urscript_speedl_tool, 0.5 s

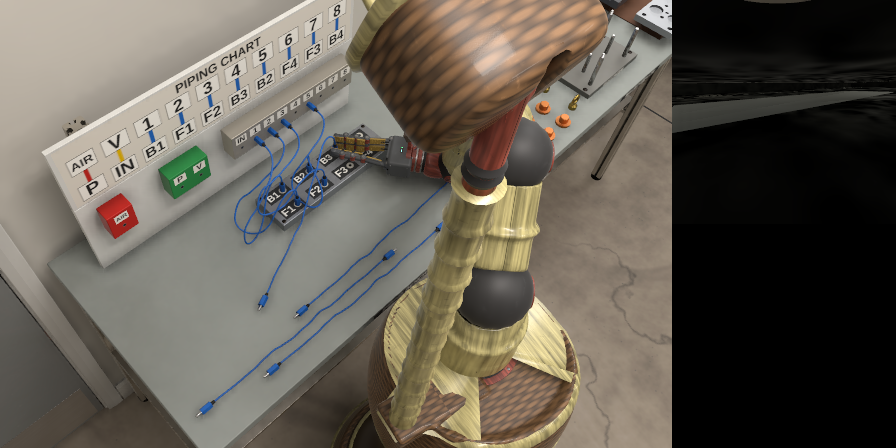R 41 1235 1069, -98 2 19, -19 2 -98, 23. Base. Camera 1287, 2 83 56, 100 -2 0

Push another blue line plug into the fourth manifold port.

speedl(in_tool([-0.047, -0.002, -0.087, -0.05, 0.01, -0.06]), a=5)
rq_move(211)
set_base([0.000, 0.000, 0.000])
